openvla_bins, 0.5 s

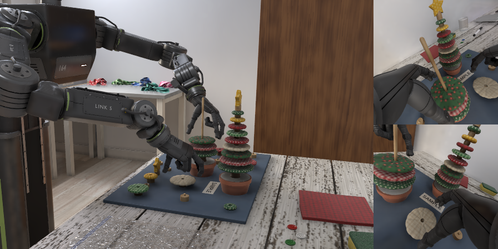R -12 123 1048, 4 85 53, 99 3 -12, 81, tips 12 -8 104, 19 86 105, 5 86 105, -8 34 56, -18 33 51. L 50 26 1169, -17 98 -9, -89 -11 45, 81, tips 13 9 103, 20 -88 105, 6 -89 105, -8 -34 55, -18 -33 50. Base. Camera 409, 1 -98 -22

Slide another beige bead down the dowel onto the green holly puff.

128 128 129 128 128 128 255 128 128 128 128 128 128 128 128 128 128 128 128 128 128 128 63 120 149 146 148 117 116 128 110 128 128 145 128 128 145 128 128 128 128 128 128 128 128 128 128
